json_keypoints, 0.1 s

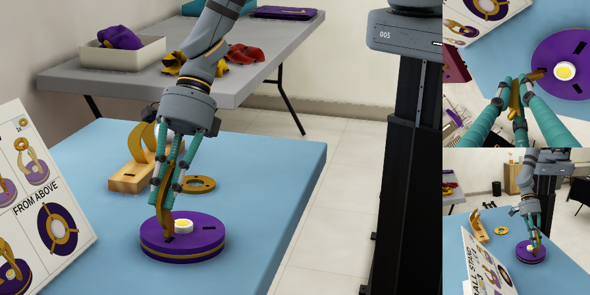R 718 -83 115, 54 23 -81, -47 -72 -51, 17. Camera 1404 788 614, -65 -68 -34, -73 69 2
{"arm": {"points": [652.9, -109.9, 212.3, 726.3, -69.5, 124.4, 709.1, -96.2, 105.5]}}

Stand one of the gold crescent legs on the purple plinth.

{"arm": {"points": [651.7, -108.8, 207.5, 721.4, -75.7, 115.1, 712.0, -90.4, 104.9]}}
